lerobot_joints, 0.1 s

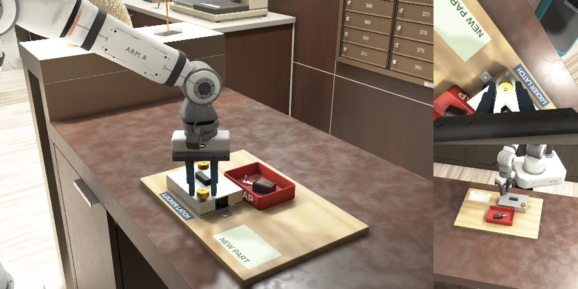R joints 39 15 107 0 58 108, 426 -296 72, 0 0 -100, -55 83 0, 33. Torso joints 370. Camera -272 -832 560, 74 53 -40, 57 -82 -2
{"j1.pos": 38.8, "j2.pos": 14.5, "j3.pos": 107.4, "j4.pos": -0.2, "j5.pos": 58.2, "j6.pos": 107.7, "grip.pos": 30, "t1.pos": 370.2}

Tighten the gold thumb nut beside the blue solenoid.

{"j1.pos": 38.8, "j2.pos": 14.5, "j3.pos": 107.4, "j4.pos": -0.2, "j5.pos": 58.0, "j6.pos": 78.3, "grip.pos": 30, "t1.pos": 370.2}
